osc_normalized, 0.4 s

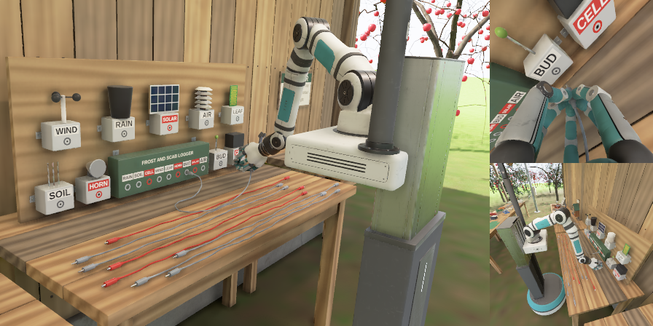R 666 -265 69, 82 -7 -57, -55 16 -82, 7, tips 0 -12 142, 11 -3 146, 7 10 143, -7 8 143, -10 -3 145. Base. Camera -370 1099 514, 58 -78 -25, -79 -60 6

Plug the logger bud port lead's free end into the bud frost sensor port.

[0.177, 0.024, -0.073, -0.135, -0.133, 0.128, 0.85, 0.000, -0.007, 0.003, 0.000, 0.000, -0.012, 0.000, 0.000, 0.000, 0.001, 0.001, -0.006, 0.000, 0.000, 0.000, 0.000, 0.000, 0.000]
